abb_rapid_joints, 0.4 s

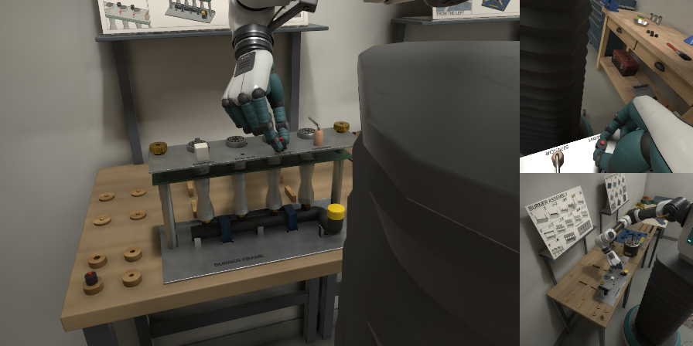R joints -13 64 117 104 -84 -49, 244 -303 191, -39 9 -92, 21 98 1, 6, tips 16 31 124, 16 60 125, 7 45 63, -11 43 56, -22 41 51. Torso joints 462. Base. Camera 156 217 393, 20 -88 -44, -98 -21 -2
MoveAbsJ [-13.2,63.7,116.7,103.5,-84.0,-49.0], vmax, fine, tool0;
g_MoveTo 6.0;
Set_thumb [15.7,31.5,123.8];
Set_index [15.8,59.7,125.4];
Set_middle [6.7,45.2,63.0];
Set_ring [-10.5,43.1,56.1];
Set_little [-22.0,41.5,50.9];
Set_torso [462.4];
Set_base [0.0,0.0,0.0];

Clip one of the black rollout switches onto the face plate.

g_MoveTo 18.4;
Set_thumb [14.7,23.8,124.7];
Set_index [14.8,70.6,124.9];
Set_middle [6.7,43.5,68.8];
Set_ring [-10.5,40.9,61.9];
Set_little [-21.5,39.3,54.6];
